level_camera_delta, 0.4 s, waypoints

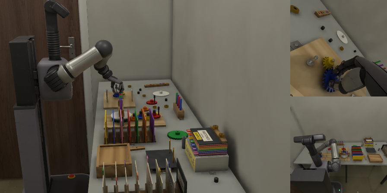R -175 617 2029, 0 100 0, 100 0 5, 14, tips 12 24 105, 20 51 105, 5 52 105, -8 36 47. Base. Camera 655, 0 30 95, 100 1 0

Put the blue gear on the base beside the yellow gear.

R500502500500501500502t500498500i501502500m500502500r500499501 B500500500
